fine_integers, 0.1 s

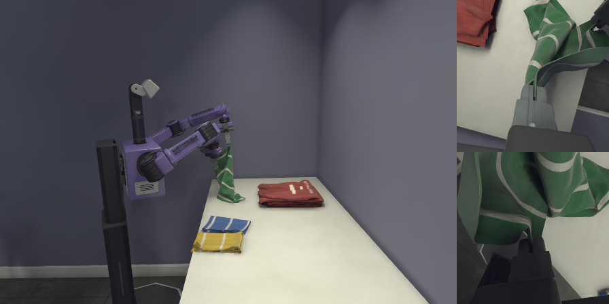R 475 74 992, 5 4 -100, 61 -79 -1, 3. L 607 171 1118, 0 -35 -94, -92 36 -14, 2. Base. Camera -111 -1563 1456, 37 90 -21, 92 -39 -3
47474,7387,99153,-29454,-10101,-944,277,60733,17097,111836,16126,-24251,4417,189,0,0,0

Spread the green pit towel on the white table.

45660,5419,103640,-29111,-11281,-702,448,58621,17233,115209,15913,-24050,4378,154,-1,0,0
